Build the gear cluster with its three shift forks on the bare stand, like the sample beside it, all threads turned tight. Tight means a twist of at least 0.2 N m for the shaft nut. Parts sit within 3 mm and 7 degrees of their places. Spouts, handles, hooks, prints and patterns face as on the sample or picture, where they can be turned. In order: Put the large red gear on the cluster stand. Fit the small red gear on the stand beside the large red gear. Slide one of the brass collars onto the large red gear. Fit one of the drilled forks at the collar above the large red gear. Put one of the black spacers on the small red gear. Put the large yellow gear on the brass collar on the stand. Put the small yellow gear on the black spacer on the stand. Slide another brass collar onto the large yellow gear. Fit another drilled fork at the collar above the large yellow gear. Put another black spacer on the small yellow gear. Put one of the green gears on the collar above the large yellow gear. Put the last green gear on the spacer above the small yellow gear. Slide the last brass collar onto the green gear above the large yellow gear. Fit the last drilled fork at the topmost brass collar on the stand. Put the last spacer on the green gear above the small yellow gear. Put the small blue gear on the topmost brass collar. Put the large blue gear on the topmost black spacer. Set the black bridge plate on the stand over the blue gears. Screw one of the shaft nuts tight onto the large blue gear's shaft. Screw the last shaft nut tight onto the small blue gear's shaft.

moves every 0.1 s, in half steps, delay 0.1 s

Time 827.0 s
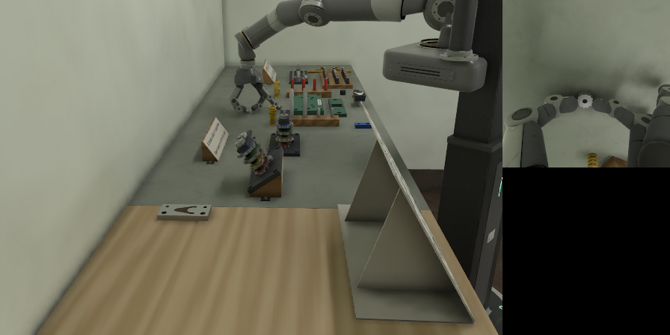C523 R494640728500600500593500537022t500474658i530623658m500520659r470619662e551535656

Rt500513494i500493506m500480490r500496503
Ri500492506m500483491r500493505
R500498500t500514494i500492506m500481490r500494504
R500494500i500492506m500480490r500497502
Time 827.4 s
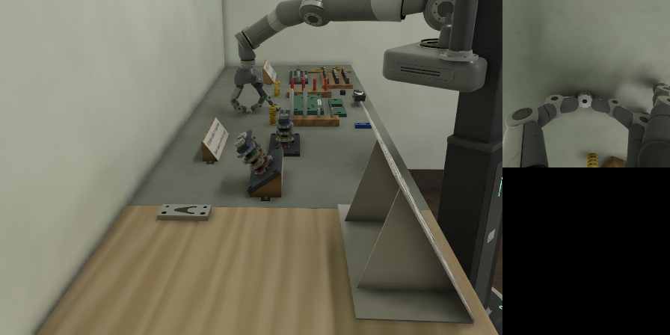C523 R494639728500600500593500537019t500476658i530615665m500518659r470609670e551535656

R501482497500498500500t500514493i500492505
R503468492500494500500i500492505m500480489r500502499
R508458476500486500500i500492505e483450462
R513456461500478500500i500492505
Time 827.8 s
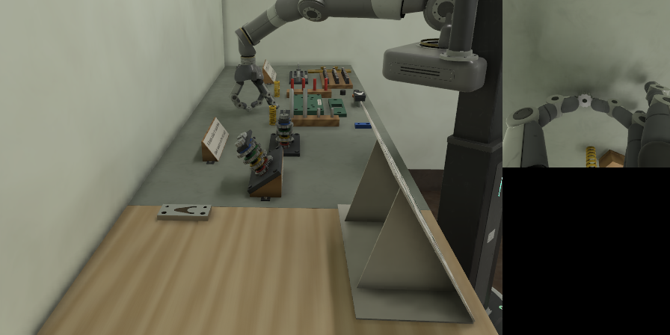C523 R495633726500600500591500542018t500476659i530605671m500518660r470607671e549528651

R514462447500470500500
R517470440500464500500
R519476439499464498500
R518476437499464498500
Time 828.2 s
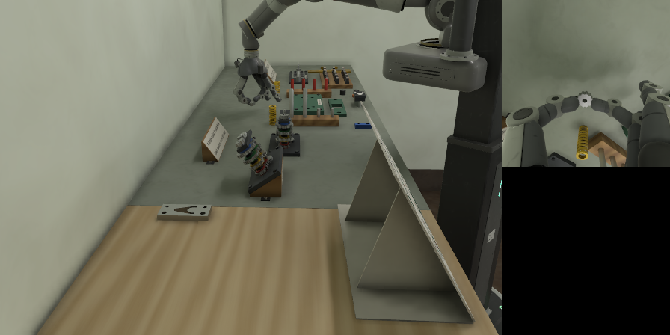C523 R498626713499600500577501564018t500476659i530599675m500518660r470608670e546512639

R517478440499464498500
R517478440499464498500
R517478440499464498500
R517476440499464498500
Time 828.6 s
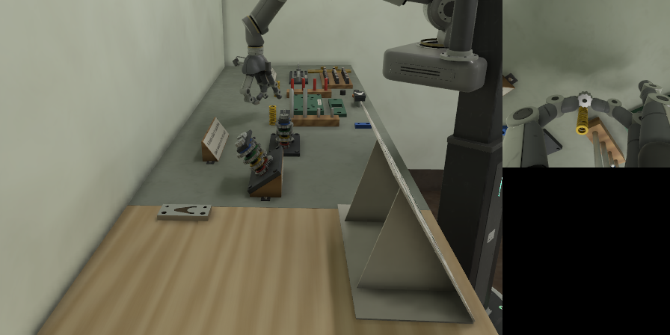C523 R502622700499600500556500583018t500476659i530599675m500518660r470608670e548499630

R517476440499464498500
R519478439500464500500
R519478439500464500500
R517476440499464498500
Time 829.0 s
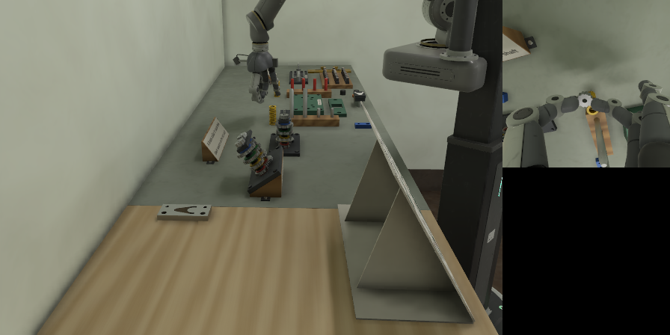C523 R506617686499600501531500595018t500476659i530599675m500518660r470608670e552487622

R518476441499464498500
R517478440497464499500
R517478440499466498500
R517478440499466498500e525462466
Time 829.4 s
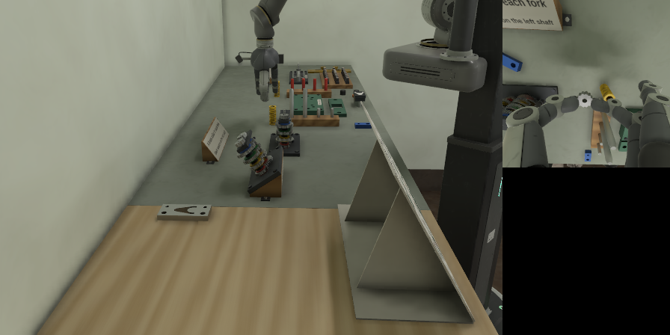C523 R510612673499600500504500600018t500476659i530599675m500518660r470608670e558477616

R518478437499464498500e527464470
R519476439499464498500e531462475
R518476441500464500500e532464477
R517478440498464501500e532466477
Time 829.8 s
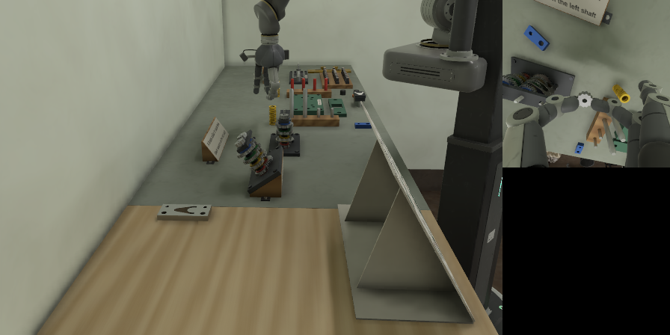C523 R514606659499600501476499597018t500476659i530599675m500518660r470608670e565468610

R518478437497464499500e532468479
R517478440499464498500e533468481
R518478441499464498500
R519478439499464498500
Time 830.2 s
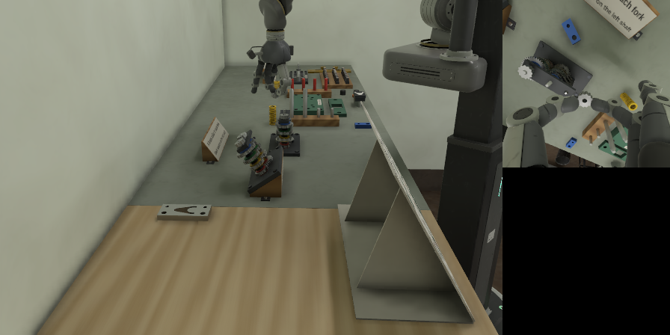C523 R517602645500600500450500586018t500476659i530599675m500518660r470608670e572461605

R518478441500466500500
R516478442500466500500
R515480451499470498500
R511486461499478498500
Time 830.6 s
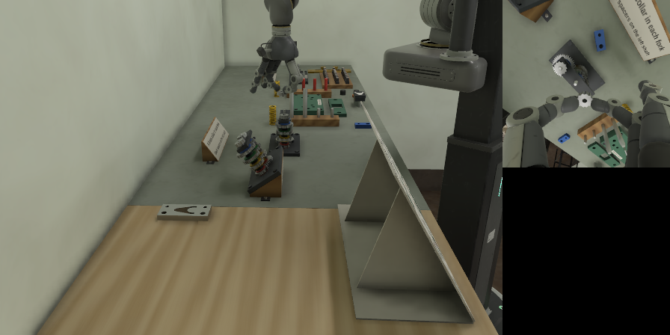C523 R521597633500600500429500571018t500476659i530599675m500518660r470608670e580455602

R507492474500486500500
R504494483500490500500
hold
hold
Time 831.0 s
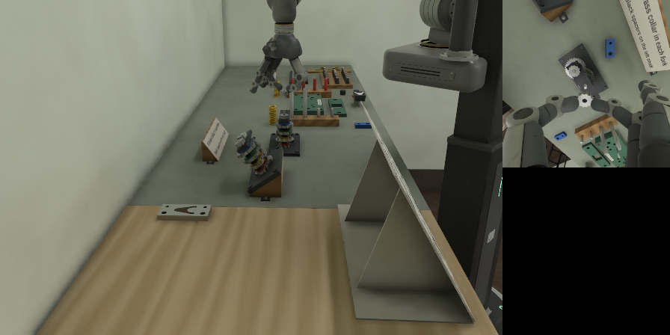C523 R522596629500600500424499565018t500476659i530599675m500518660r470608670e583453601

hold
hold
hold
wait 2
R503514501
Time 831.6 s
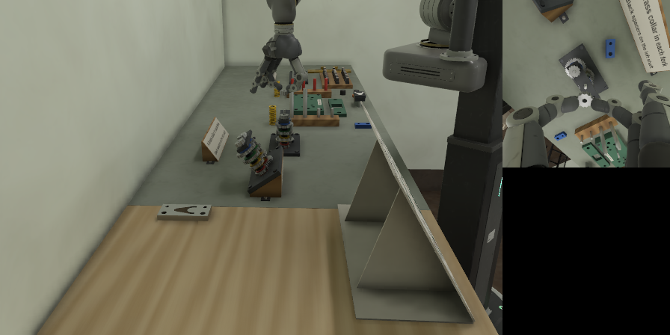C523 R522596629500600500424500565018t500476659i530599675m500518660r470608670e583453601

R503530503
R501542504
R500546504
R501538504
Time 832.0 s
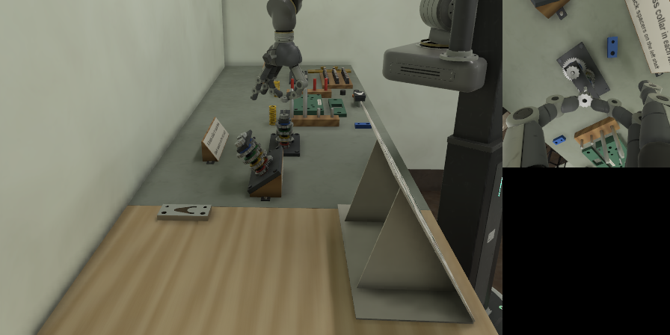C523 R522604630500600500424500565018t500476659i530599675m500518660r470608670e577457602

R501526502
R502518499
R502516499
R500514500
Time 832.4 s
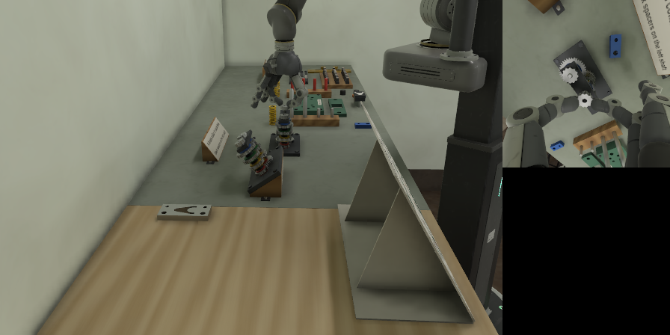C523 R523609630500600500424500565018t500476659i530599675m500518660r470608670e574460603

R500512500
R500506500
hold
hold
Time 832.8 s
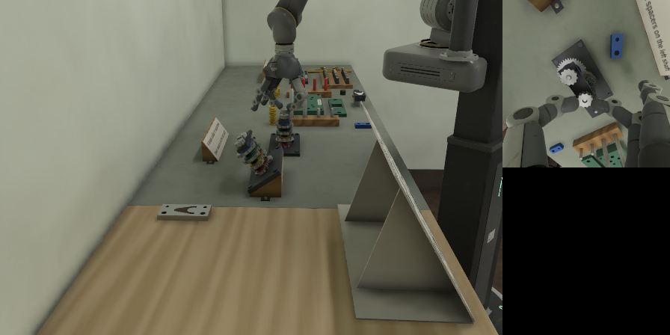C523 R523611630500600500424500565018t500476658i530599675m500518660r470608670e573461603

R500500500500514500500t500516490m500477486r500499500
R501500502500530500500t500517490m500476485
R501500502500546500500t500518489m500474484
R501500502500560500500r500495503
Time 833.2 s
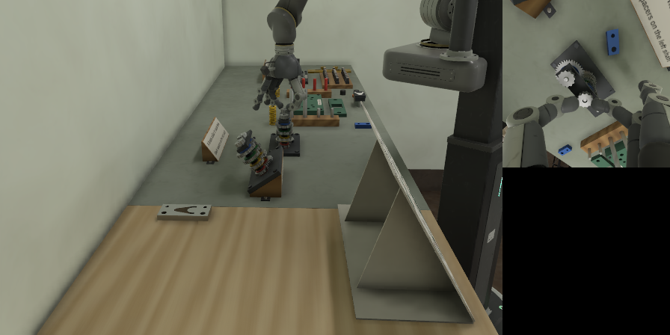C523 R523611630500600500439500579018t500476658i530599675m500518660r470607670e572461601

R501500502500576500500r500493504e494510462
R503500501500590500500
R503500501500596500500
R503500501500596500500
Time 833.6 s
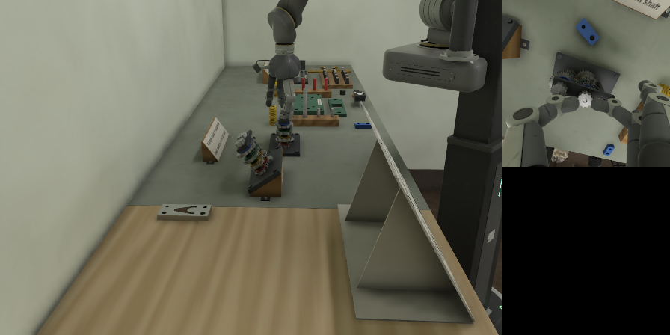C523 R523611630500600499501501600018t500476659i530599675m500518660r470601674e571464593

R503500501500596500500t500519489r500498501
R503500501502596499500
R502500499502596499500
R502500499500594500500e491530445
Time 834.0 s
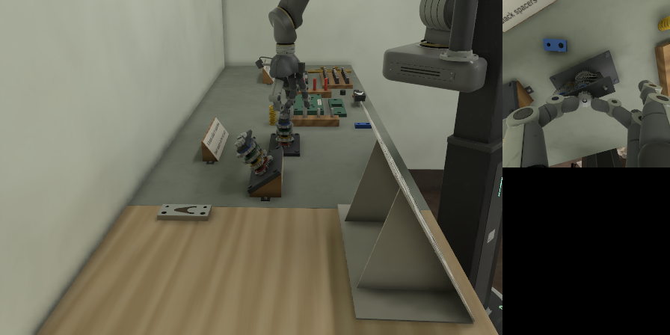C523 R523611630500600500568500573018t500476659i530599675m500518660r470599675e569468583

R503500501500596500500
R502502499500596500500
R502502499500596500500
R502500499499596498500
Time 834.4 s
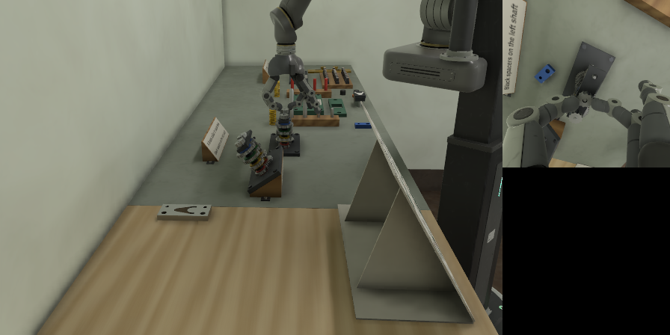C523 R523611629499600499600501508018t500476659i530599675m500518660r470599675e568475571

R500502500501596497500
R500502500502592499500
R503502501500580500500
R501502502499564498500
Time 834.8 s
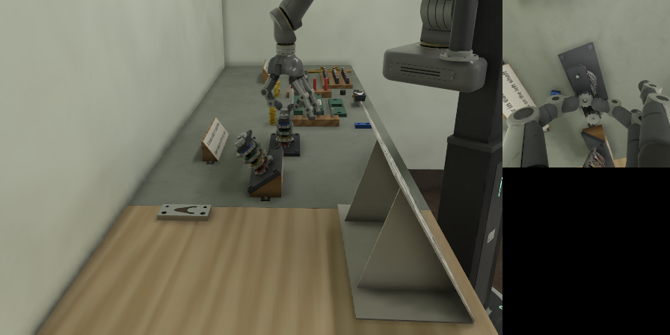C523 R523611629499600500582501443018t500477659i530599675m500518661r470599675e566483562

R501502502499536498500
hold
R503500501500500500500
hold
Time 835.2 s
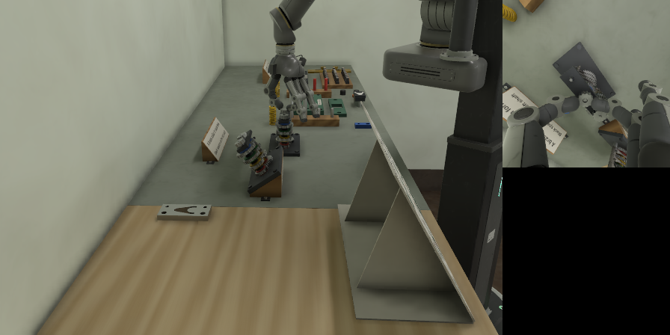C523 R523611629500600500571500430018t500477659i530599675m500518661r470599675e566486560

Rt500514492m500479488r500499500
R501498502t500505498m500492497
R501494504500496500500t500499500m500501500r500501500
R501494504500474500500t500498500m500502500r500501500
R501496502500446500500t500496500m500504500
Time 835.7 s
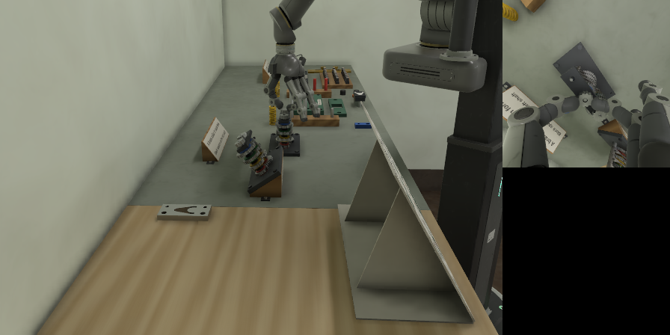C523 R523610629500600500577500436019t500476659i530599675m500519661r470599675e566484561

R501500502500418500500t500495500i500502499m500505500r500501499
R500500500500400500500t500498499i500513492r500513492
R500500500500394500500t500500499i500514491m500502499r500515491
R500500500500394500500i500514491r500516489
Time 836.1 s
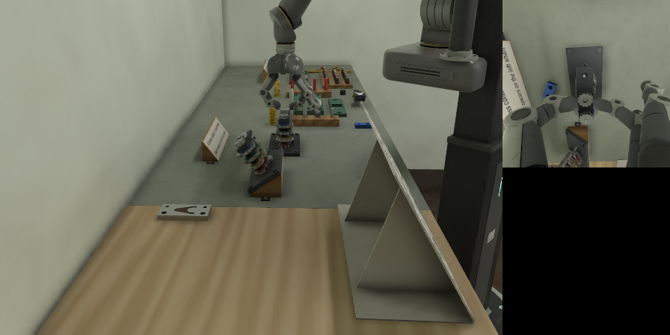C523 R523610630500600500600500502027t500473658i530609669m500523661r470609669e568475571

R500500500500392500500t500502500i500513490r500512491
R500498500500392500500i500511491r500510492
R501498502500394500500t500501500i500505495r500508494e508472548
R501500502500394500500i500505496
